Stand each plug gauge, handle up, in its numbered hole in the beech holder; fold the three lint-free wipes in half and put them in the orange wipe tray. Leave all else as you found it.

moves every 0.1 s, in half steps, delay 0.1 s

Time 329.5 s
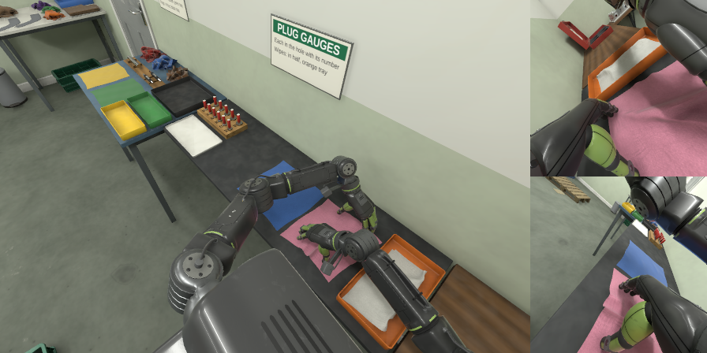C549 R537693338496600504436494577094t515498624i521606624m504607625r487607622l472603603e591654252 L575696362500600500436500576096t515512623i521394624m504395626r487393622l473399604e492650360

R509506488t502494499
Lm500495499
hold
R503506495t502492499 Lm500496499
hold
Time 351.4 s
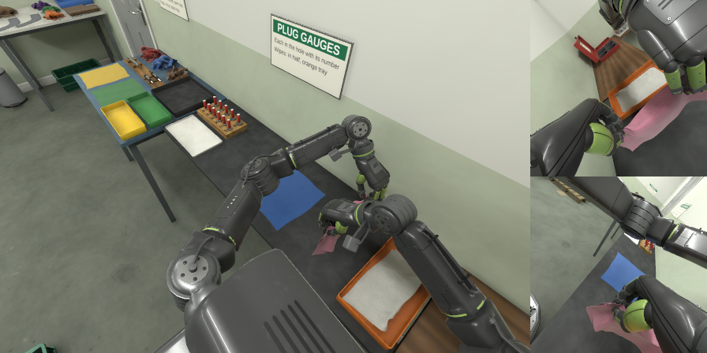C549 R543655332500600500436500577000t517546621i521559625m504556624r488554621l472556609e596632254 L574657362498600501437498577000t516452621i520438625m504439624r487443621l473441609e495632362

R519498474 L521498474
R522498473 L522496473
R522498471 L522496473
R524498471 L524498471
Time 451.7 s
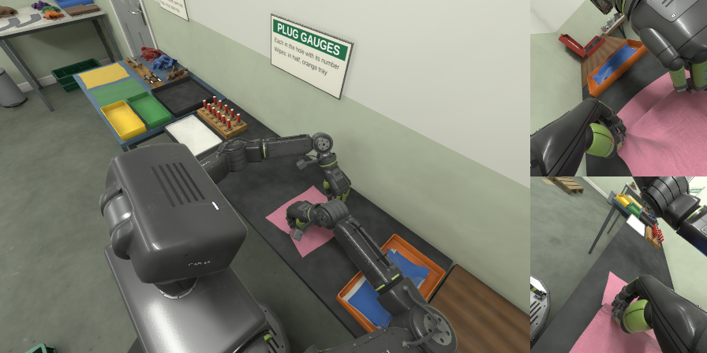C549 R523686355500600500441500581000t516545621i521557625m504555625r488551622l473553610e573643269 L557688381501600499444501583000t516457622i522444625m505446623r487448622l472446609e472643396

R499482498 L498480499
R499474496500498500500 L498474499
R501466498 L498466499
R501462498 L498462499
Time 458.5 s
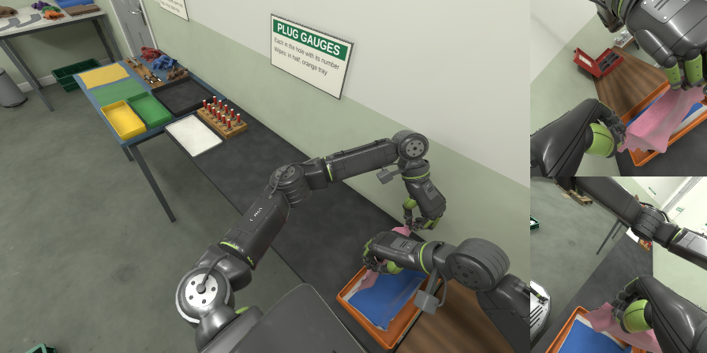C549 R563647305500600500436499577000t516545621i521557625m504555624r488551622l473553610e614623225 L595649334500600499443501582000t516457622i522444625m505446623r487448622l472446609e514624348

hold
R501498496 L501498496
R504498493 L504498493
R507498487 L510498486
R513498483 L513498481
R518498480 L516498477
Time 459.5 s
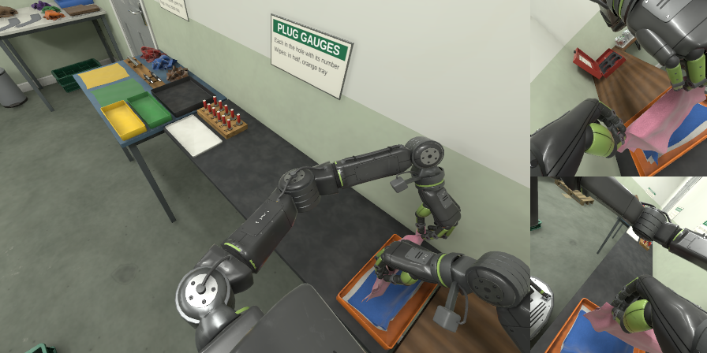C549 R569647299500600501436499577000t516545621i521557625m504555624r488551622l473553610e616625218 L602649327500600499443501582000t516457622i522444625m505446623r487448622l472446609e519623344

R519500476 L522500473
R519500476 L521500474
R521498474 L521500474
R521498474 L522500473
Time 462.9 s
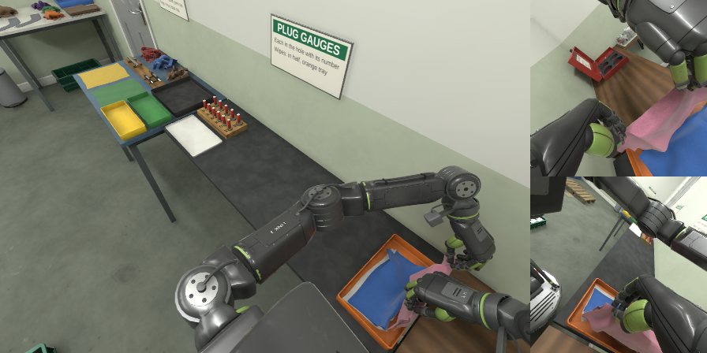C549 R582653284500600501436499577000t516545621i521557625m504555624r488551622l473553610e619630199 L616657311500600499443500582000t516457622i522444625m505446623r487448622l472446609e532624332

R493510504 L493510504
R490510508 L490510508
R489512510 L487512511
R489514512 L487514511
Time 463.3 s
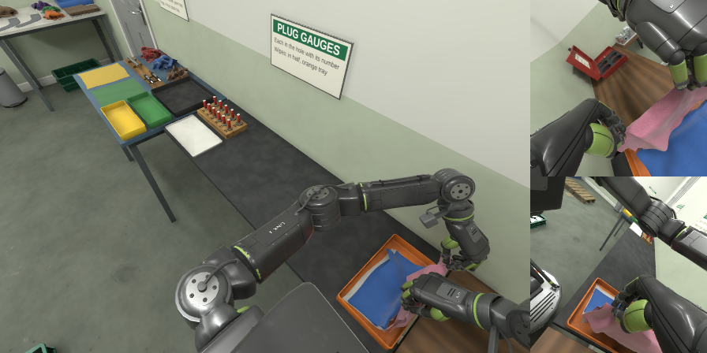C549 R581656285500600501436499577000t516545621i521557625m504555624r488551622l473553610e618631199 L615660312500600499443500582000t516457622i522444625m505446623r487448622l472446609e531626333

R487516511 L489514512
R487518509 L490516508
R490518508 L490518508
R492516508 L492518508
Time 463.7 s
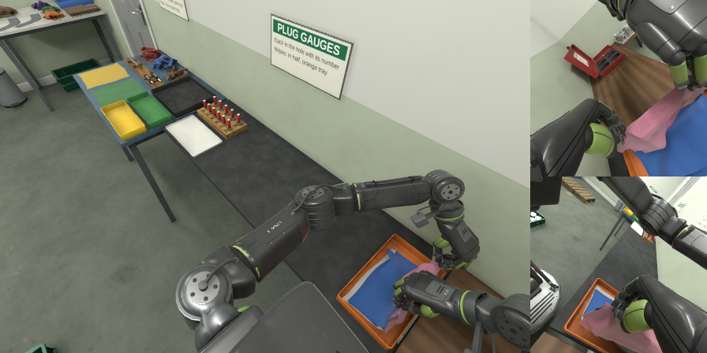C549 R579660287500600500436499577000t516545621i521557625m504555624r488551622l473553610e618633201 L613664314500600499443501582000t516457622i522444625m505446623r487448622l472446609e529629335

R489516510 L489514510
R486514513 L486512513
R484510514 L483510516
R486510515 L483510516
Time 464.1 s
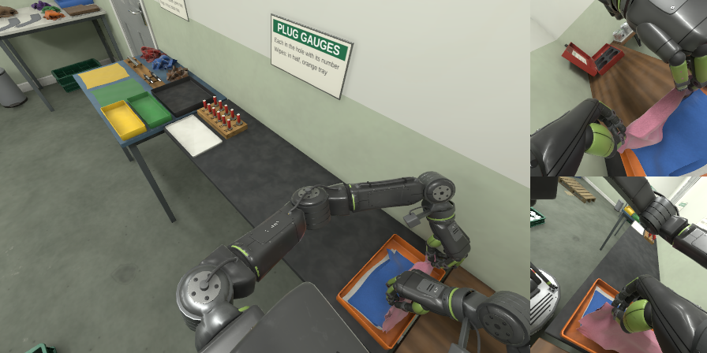C549 R577664290500600500436499577000t516545621i521557625m504555624r488551622l473553610e618635204 L611668317500600499443500582000t516457622i522444625m505446623r487448622l472446609e526632337

R486512513 L486510515
R486514513 L486512513
R487514511 L486512513
R487514511 L486512513
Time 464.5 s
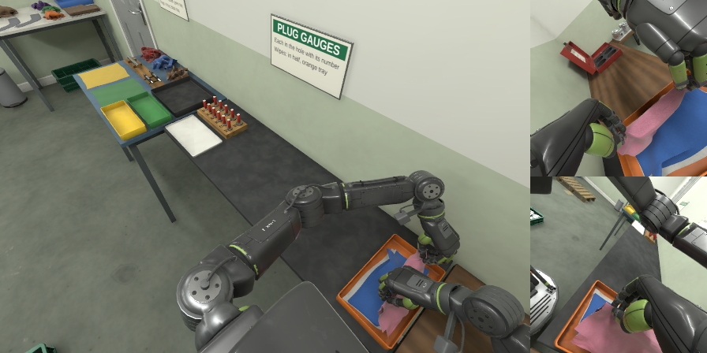C549 R574667293500600500436499577000t516545621i521557625m504555624r488551622l473553610e617636207 L608671320500600499443501582000t516457622i522444625m505446623r487448622l472446609e524634339

R489514512 L486514513
R489516512 L487514511
R489516512 L489514512
R489516510 L489514512
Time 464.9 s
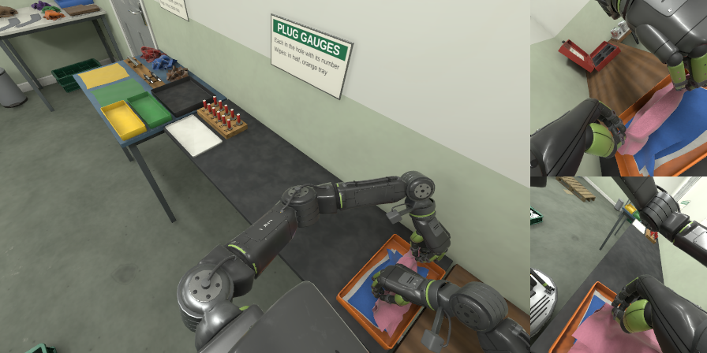C549 R572671296499600500436499577000t516545621i521557625m504555624r488551622l473553610e616638210 L606674323500600499443501582000t516457622i522444625m505446623r487448622l472446609e521636341

R489516510 L489516512
R489516510 L489516512
R489516510 L487514511
R490518508 L487514509e492504506
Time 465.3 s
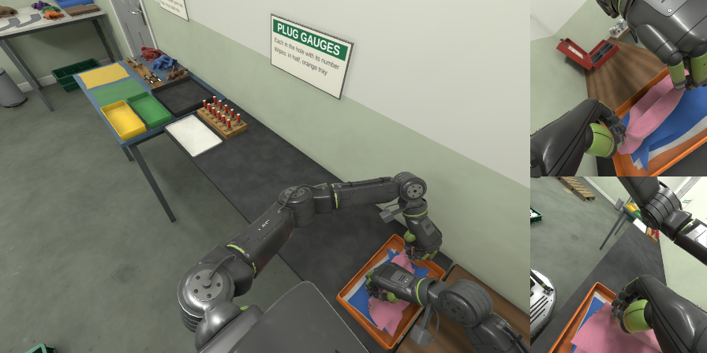C549 R570675298500600501436499577000t516545621i521557625m504555624r488551622l473553610e615641212 L603678326500600499443501582000t516457622i522444625m505446623r487448622l472446609e519639342

R490518508 L489516510e492500506
R490518508 L491516510e493506502
R492518508 L492516508
R492516506 L490516508
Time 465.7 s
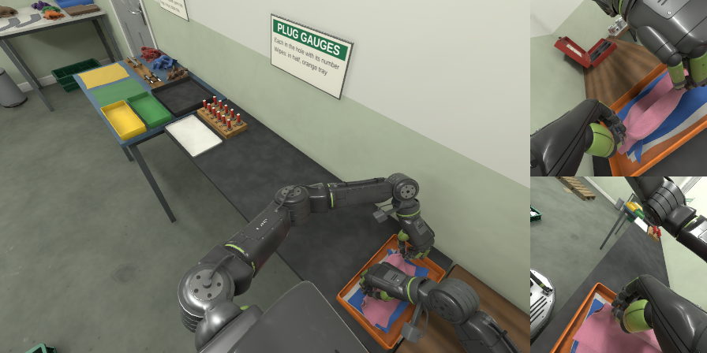C549 R568679300499600500436499577000t516545621i521557625m504555624r488551622l473553610e614643214 L601682328500600499443501582000t516457622i522444625m505446623r487448622l472446609e516640344

R493514504e498502506 L490514508
R493514504 L492512506
R495512505 L495510505
R495512503 L495510505
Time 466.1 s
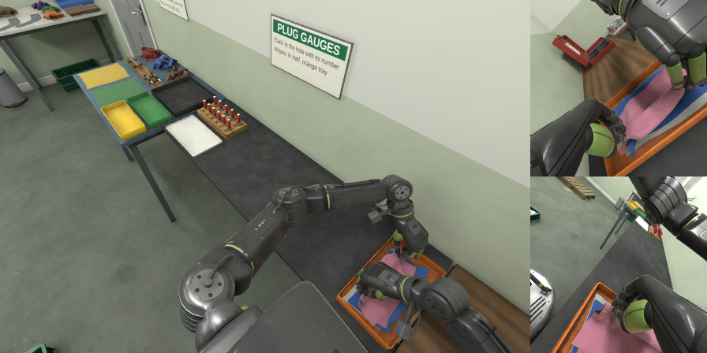C549 R567683302500600501436499577000t516545621i521557625m504555624r488551622l473553610e614644216 L600686330500600499443501582000t516457622i522444625m505446623r487448622l472446609e515642345

R496510501 L495508503
R496506501 L496506501
R496502501 L496502501
R498502499
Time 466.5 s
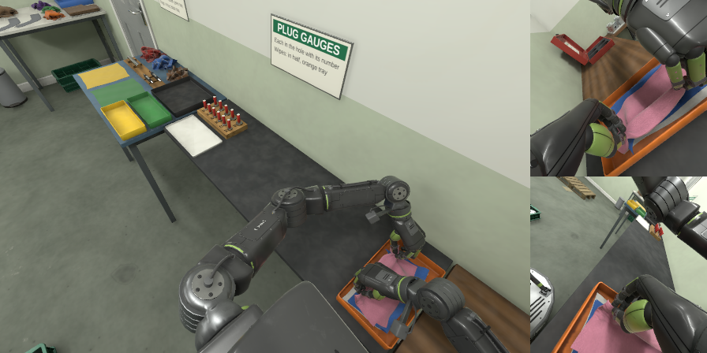C549 R566685302500600501436499577000t516545621i521557625m504555624r488551622l473553610e613645216 L599688331500600499443501582000t516457622i522444625m505446623r487448622l472446609e514643345

L498498499
hold
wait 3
L501498498
R499498498 L501498496
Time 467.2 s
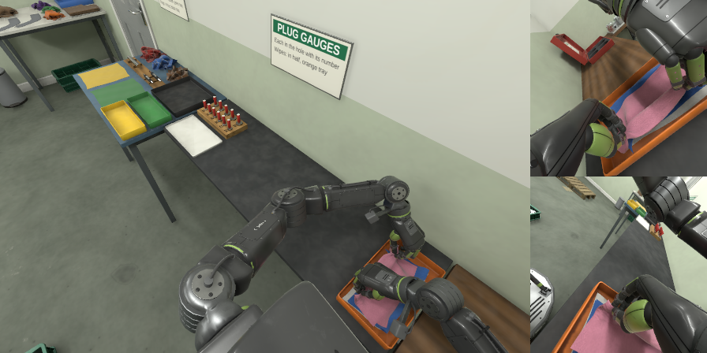C549 R566686303500600501436499577000t516545621i521557625m504555624r488551622l473553610e613646216 L599688331500600499443501582000t516457622i522444625m505446623r487448622l472446609e514643345

hold
hold
hold
R498496499497500497500 L498498499497500497500
R496496501493500494500 L495496503493498494500
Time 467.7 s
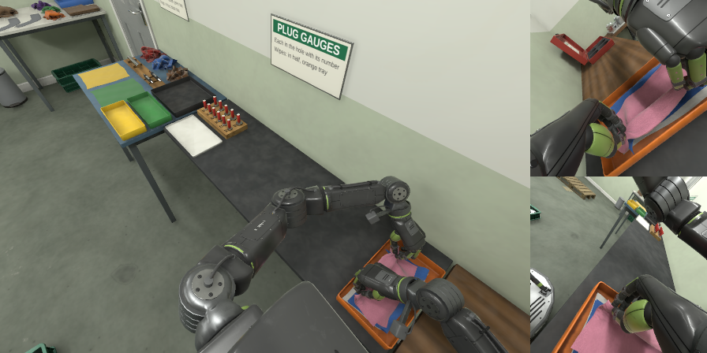C549 R566686302500600501436499577000t516545621i521557625m504555624r488551622l473553610e613646216 L599688331500600499443501582000t516457622i522444625m505446623r487448622l472446609e514643344

R495496503490500491500 L492496506490498491500
R495494505487500488500 L492494506487498488500
R492494506485500488500 L494496507485498488500
R492496506483500487500 L494496509485498488500
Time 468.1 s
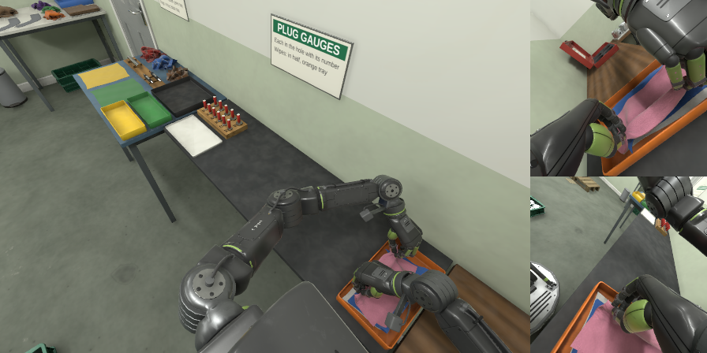C549 R566685303506600493436509576000t516545621i521557625m504555624r488551622l473553610e612642222 L599687331506599492442510581000t516457622i522444625m505446623r487448622l472446609e511646346

R492498506483500485500 L492498508485498488500
R492498506483500485500 L492498508485500486500
R493500504483500487500 L494498509485500486500
R495500505485500488500 L494500507485498488500
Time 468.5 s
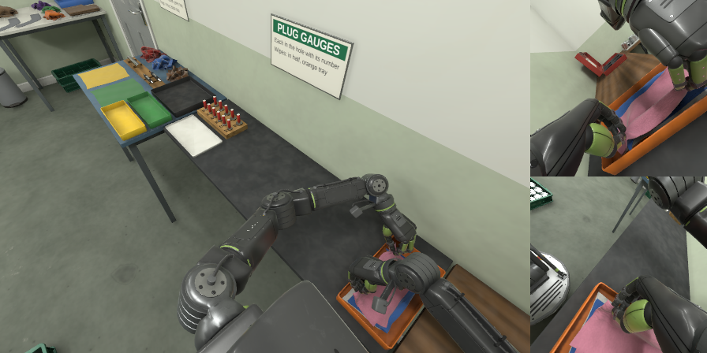C549 R565685304516597480438526574000t516545621i521557625m504555624r488551622l473553610e609638231 L598687333516597480443526578000t516457622i522444625m505446623r487448622l472446609e507651347

R495500503488500491500 L495500503488498491500
R496498501493500494500 L498500501493500494500
L498498499497500497500
R499498498501500498500 L499498498
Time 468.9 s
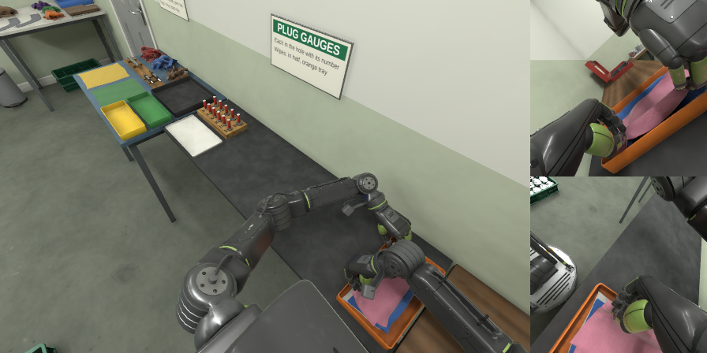C549 R564685305523593471440537571000t516545621i521557625m504555624r488551622l473553610e606635238 L597687334523593471445537575000t516457622i522444625m505446623r487448622l472446609e504654346

hold
hold
R501496496 L501496496
R502492494501500502500 L503492495502500501500
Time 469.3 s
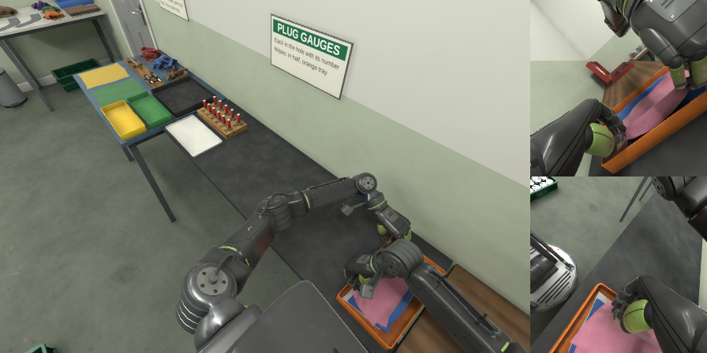C549 R564685305524593471441537571000t516545621i521557625m504555624r488551622l473553610e606635238 L597687334524593471445538575000t516457622i522444625m505446623r487448622l472446609e504654346

R504486493 L504486491503500503500
R507482489503500503500 L507482487503500503500
R510476486505500503500 L510476484505500503500e514478502
R510472484507500504500 L513472481505500503500
